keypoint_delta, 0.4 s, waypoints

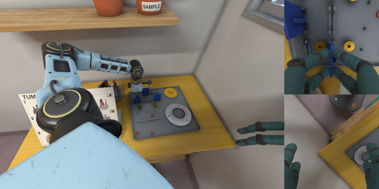R 330 308 74, 0 100 0, -85 0 53, 112, tips 19 -66 131, 19 66 131, -19 66 131, -19 -66 131. L -34 566 460, 0 100 0, 15 0 -99, 1, tips 19 8 131, 19 -10 131, -19 -9 132, -19 8 131. Base. Head 49 50. Camera 1469, 0 77 64, 100 0 0

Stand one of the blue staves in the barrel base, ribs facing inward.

R500500500i500500500m500500500 L488467503501500504499500495t500487493i500520490m500520489r500481489 E499500
